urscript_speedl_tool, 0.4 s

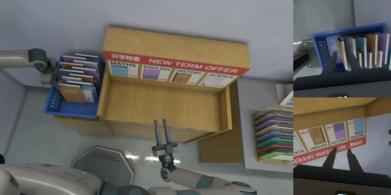R 155 933 203, -17 -14 98, -92 -32 -21, 40. L -417 990 432, 0 100 0, 9 0 100, 40. Base. Camera 1248, 8 94 34, 100 -9 0

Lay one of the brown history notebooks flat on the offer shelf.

speedl(in_tool([0.074, 0.019, 0.035, 0.26, 0.12, 0.89]), a=5) # right
rq_move(175) # right
speedl(in_tool([0.010, 0.001, 0.109, 0.00, 0.00, 0.00]), a=5) # left
rq_move(176) # left
set_base([0.000, 0.000, 0.000])
